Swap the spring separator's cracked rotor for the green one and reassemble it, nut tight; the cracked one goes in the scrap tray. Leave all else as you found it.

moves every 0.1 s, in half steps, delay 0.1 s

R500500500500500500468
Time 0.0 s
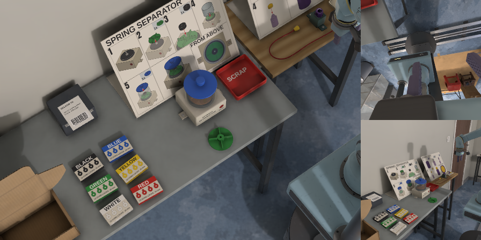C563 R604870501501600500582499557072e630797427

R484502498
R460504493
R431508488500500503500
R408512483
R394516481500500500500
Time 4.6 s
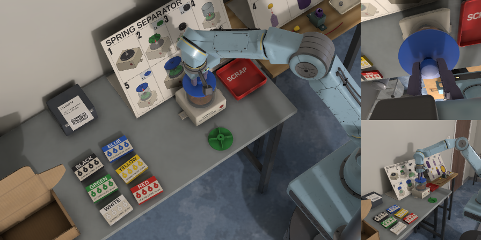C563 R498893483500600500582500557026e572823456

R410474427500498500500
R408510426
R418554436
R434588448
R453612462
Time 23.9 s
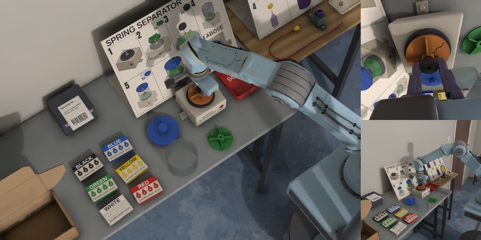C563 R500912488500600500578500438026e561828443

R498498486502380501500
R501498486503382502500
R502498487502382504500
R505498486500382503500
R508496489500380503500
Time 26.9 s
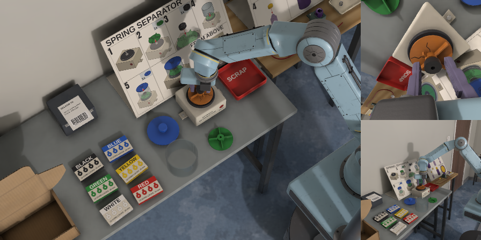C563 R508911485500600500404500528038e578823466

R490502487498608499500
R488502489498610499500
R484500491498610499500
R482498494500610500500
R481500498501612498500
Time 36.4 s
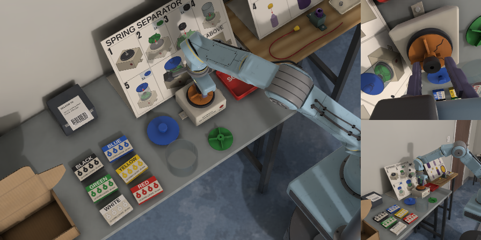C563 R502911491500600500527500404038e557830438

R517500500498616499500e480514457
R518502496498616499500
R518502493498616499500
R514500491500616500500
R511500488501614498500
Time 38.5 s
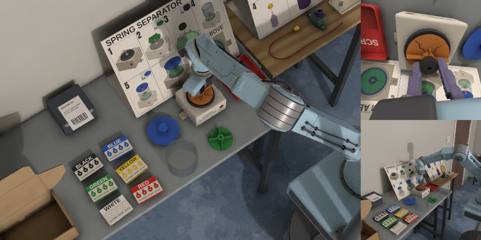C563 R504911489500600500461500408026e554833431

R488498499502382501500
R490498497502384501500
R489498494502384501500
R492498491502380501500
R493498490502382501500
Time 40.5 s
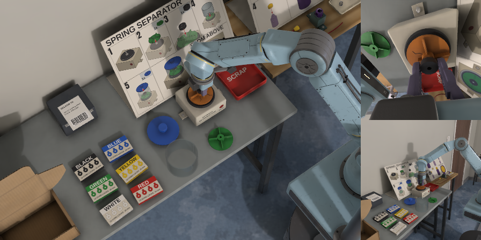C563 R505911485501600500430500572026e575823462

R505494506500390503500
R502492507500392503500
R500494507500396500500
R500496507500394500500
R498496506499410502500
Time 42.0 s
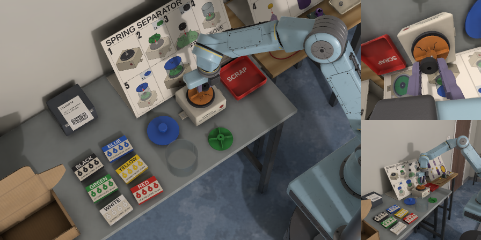C563 R514905484500600500408500460026e588818467

R599544454501542498500
R592568457501540498500
R582580461500536500500
R559588474498526499500
R539590482498516499500
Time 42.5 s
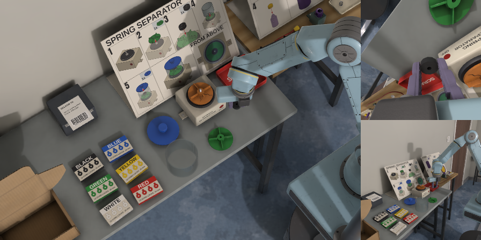C563 R538920473500600500400500495026e594812461

R520574490500508500500
R505546496
R501522498
R500508500500500500500
hold
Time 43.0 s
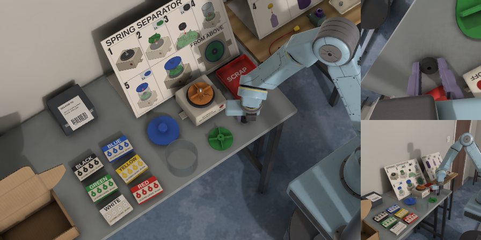C563 R541934471500600500400500501026e588816464

hold
R500500500
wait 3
R500500500500500500512
hold
hold
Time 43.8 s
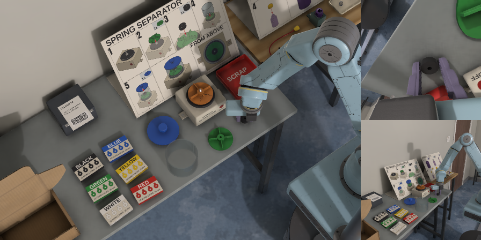C563 R542934471500600500400500501039e588816464

hold
R502492501
R504474501
R503450502500500500495
R494426505500502500500
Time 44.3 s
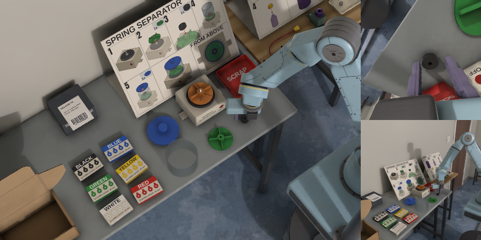C563 R542929471500600500400500501036e592814462

R474412511500504500500
R451412518500508500500
R431422526500512500500
R416438532498514499500
R408458536498514499500
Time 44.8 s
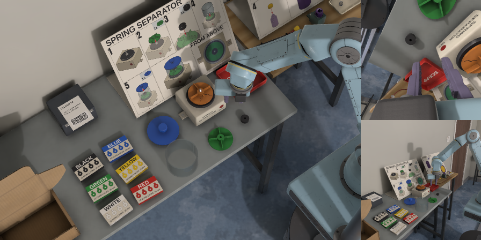C563 R528907477500600500400500510034e594811460

R403484540500516500500
R408508536500516500500
R430536527500512500500
R460552517500506500500
R482546507
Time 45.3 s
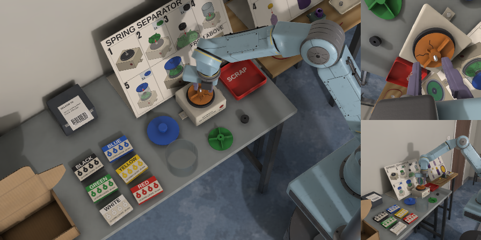C563 R508911485501600500402501521034e579824467

R493534502502502501495
R493514500502500501500
R492504501
R494502501
hold
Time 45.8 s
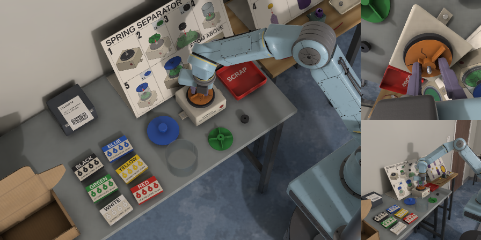C563 R506915486500600500402500521029e576826468

hold
R500500500500500500471
hold
hold
hold
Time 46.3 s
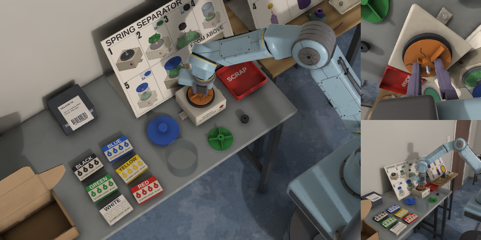C563 R506915486500600500402500521021e576826468

hold
R501500498
hold
hold
R501476498
R503452500
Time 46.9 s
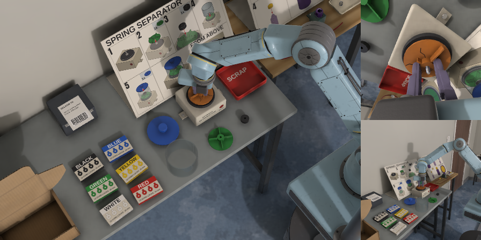C563 R506914486500600500402500521020e577826468

R509438504
R519446512
R546466532
R568494549
R583518560
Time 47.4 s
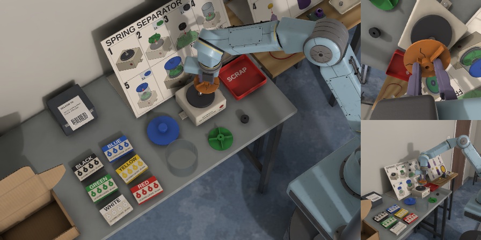C563 R515903492500600500402500521020e586819467

R584536561
R583550560
R576558555
R567562548
R554564538
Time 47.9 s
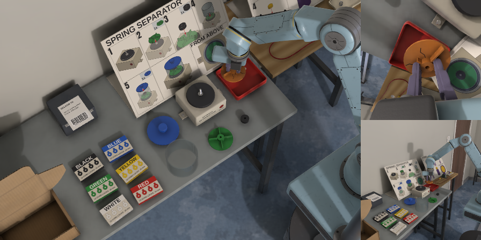C563 R536917507500600500402500521020e595819475

R533552522
R516538512
R505518504
R502506501
hold
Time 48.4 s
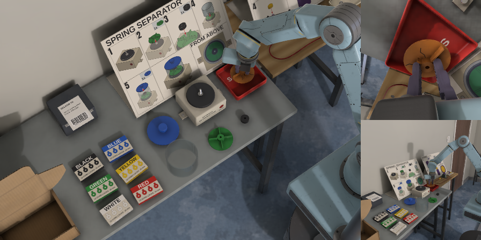C563 R541925510500600500402500521020e596822479

hold
R500514500
R500530500
R500536500
R498530499
R500518500
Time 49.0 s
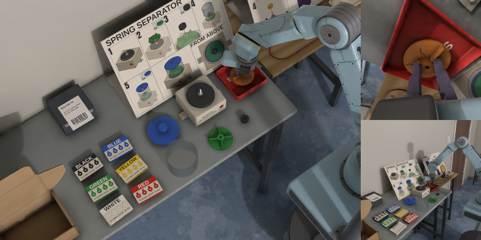C563 R541931510501600500402501521020e593825482

R500506500
hold
hold
R500502500500502500513
hold
hold
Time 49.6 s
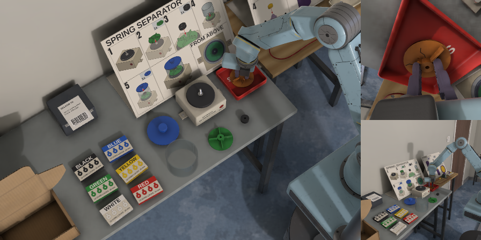C563 R541932510501600500402501522023e593825482

hold
hold
hold
R503486500
R508462499
R503440480502502501500
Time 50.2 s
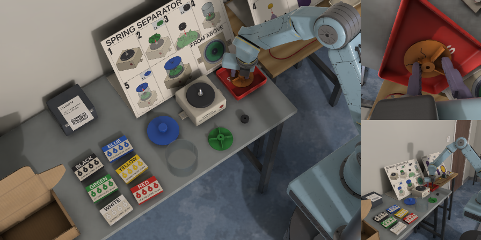C563 R541931510501600500402501522034e595823481

R488428449500510500500
R474432418500516500500
R467446398500520500500
R462464384498522499500
R460478377498524499500
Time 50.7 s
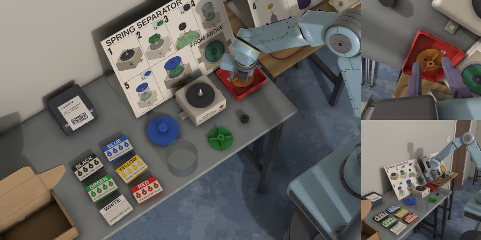C563 R536914491500600500406500534034e595813464

R462494381498524499500
R462508381500526500500
R464530391500522500500
R470554407498518499500
R478564436498514499500
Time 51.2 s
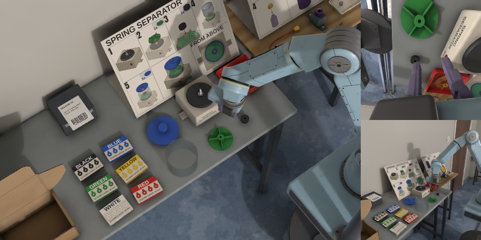C563 R525917460500600500416500554034e585813452

R490556467
R498534489
R500516497
hold
hold
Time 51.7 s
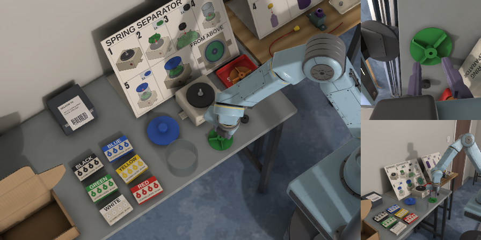C563 R523927453501600500418500557034e579816452

R495514496500504500500
R489528492
R489532494500502500500
R497526500500502500495
R496514505
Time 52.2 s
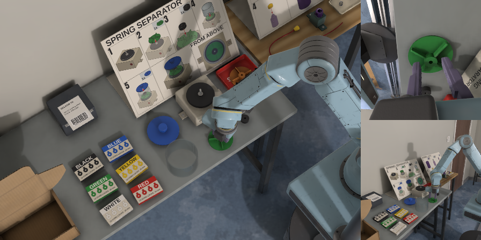C563 R521932452501600500419501559034e575820452

R491506506
hold
hold
hold
R500498500500500500471
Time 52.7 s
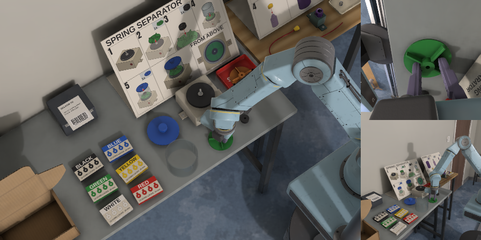C563 R520934453501600500420500559029e574821453

hold
hold
hold
hold
hold
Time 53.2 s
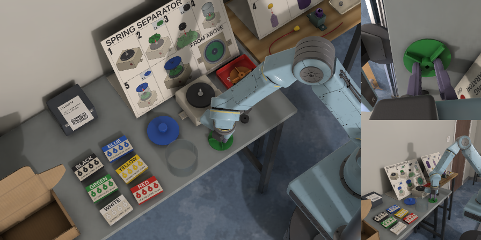C563 R520933453501600500420501559021e574820453

hold
hold
R499474502
R498446503
R494416511500500503500
R490402523
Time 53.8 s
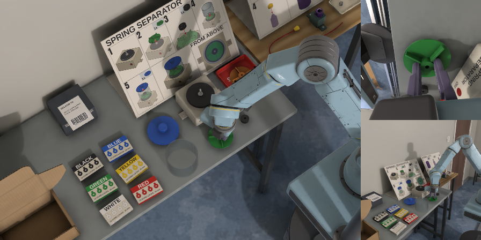C563 R520925454500600500420500559020e580816451

R483398540
R472408557
R461432578
R455458594
R455492594
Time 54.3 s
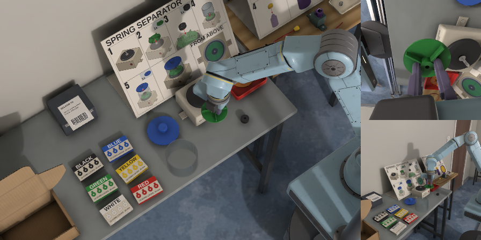C563 R513902469499600500420500560020e584815456

R459514584
R471528558
R484528531
R494516511
hold
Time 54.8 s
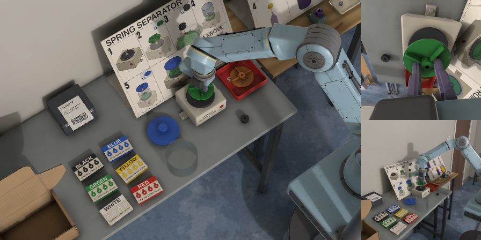C563 R505906485500600500420500560020e577823464

hold
hold
R500500500500498500500
R500502503
R501504506
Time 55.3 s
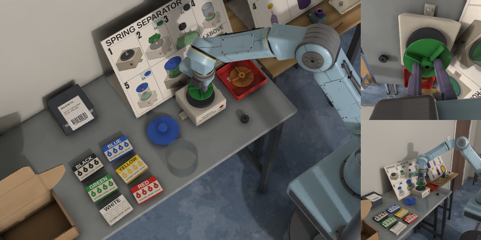C563 R505907485500600500419500559020e578823464

R500506503
R500508500
R500512500
R500512500
R500510500
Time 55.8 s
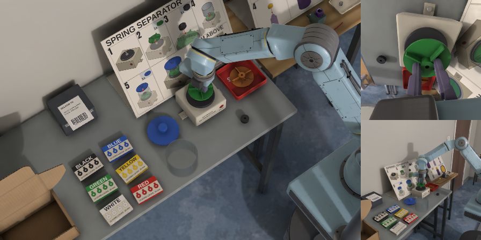C563 R505909485500600500419500559020e577823464

R500510500
R500512500
R500512500
R500510500
R500510500e494502495
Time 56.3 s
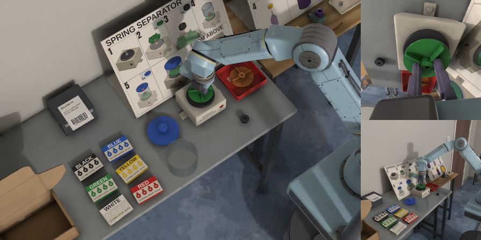C563 R505912485500600500419500559020e576824465

R500510500
R501510498
R500510500
R500510500
hold
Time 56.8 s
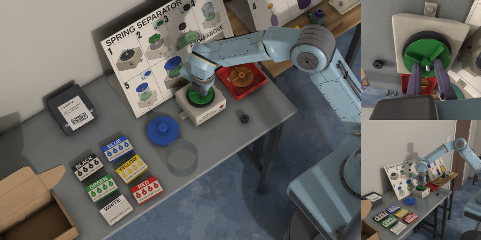C563 R505915485500600500419500559020e575825465

R500502500
hold
hold
R500500500500500500513
hold
hold
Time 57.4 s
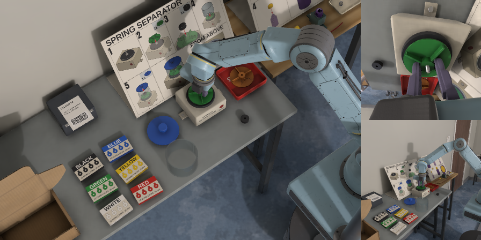C563 R505915485500600500419500559033e575825465

hold
R504488498
R509466494
R527450488500492500505
R550450480500476500500
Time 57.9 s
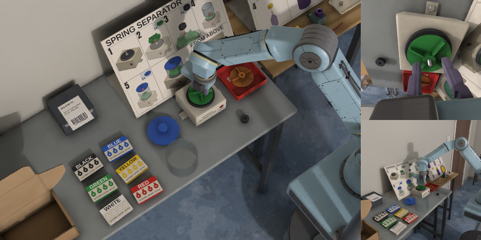C563 R508909484500600500418500557036e578822463

R578468473501462498500
R596496465501452498500
R604526461500450500500
R600546463500452500500
R588564469500456500500
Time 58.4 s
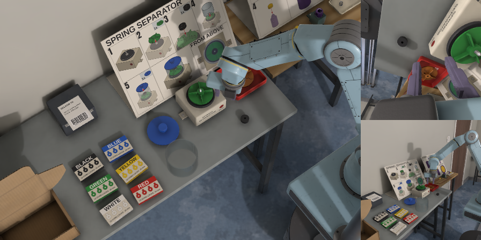C563 R533911475500600500402500518039e596810458

R567574478500468500500
R544570485498480499500
R520554493498490499500
R505532496
R501512498
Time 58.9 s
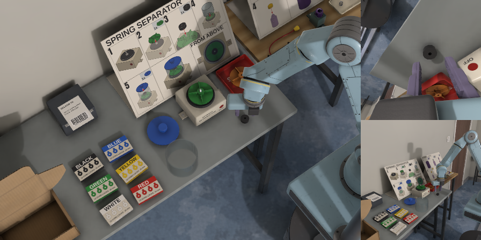C563 R543926471500600500400500501039e594812461

hold
hold
hold
R500518503
R502534504
R502536504
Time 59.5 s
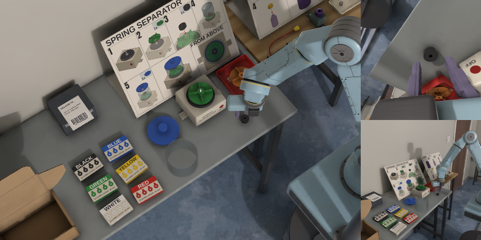C563 R543929472500600500400500501039e592814463

R500526500500500500495
R496514499
R491504498
R493500500
hold
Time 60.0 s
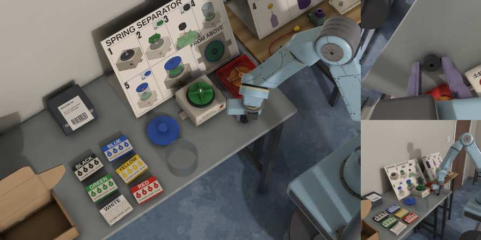C563 R542934472500600500400500501034e589816464

hold
R500500500502500501466
hold
R500500500500500500500
hold
